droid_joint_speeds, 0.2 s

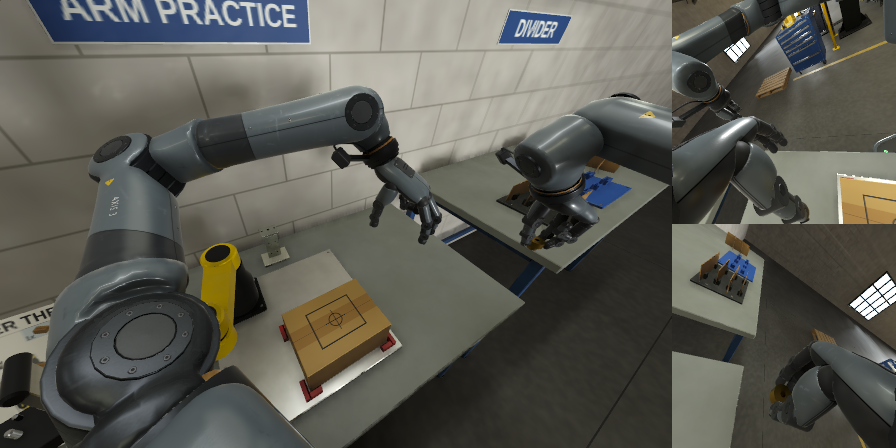R joints 100 43 -80 71 -111 100 -83, 646 -102 363, 0 0 -100, 60 -80 0, 21, tips 17 25 124, 25 64 126, 6 63 125, -14 43 57. L joints 71 86 -46 122 123 -68 -24, 476 142 396, -1 1 -100, -20 98 2, 81, tips 17 2 124, 28 -95 125, 6 -96 125, -13 -40 67. Torso joints 653. Base. Head 35 39. Camera 121 49 680, 64 45 -62, 57 -82 0

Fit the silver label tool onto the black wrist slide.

[0.00, 0.00, 0.00, 0.00, 0.00, 0.01, 0.01, 0.93, -0.003, -0.010, 0.005, 0.000, 0.008, 0.006, 0.000, 0.000, 0.000, 0.000, 0.000, 0.000, -0.15, 0.23, 0.04, 0.03, 0.07, 0.06, -0.11, 0.15, 0.000, 0.000, 0.000, 0.000, 0.000, 0.000, 0.000, 0.000, 0.000, 0.000, 0.000, 0.000, 0.000, 0.000, 0.000, 0.00, 0.00, 0.00]
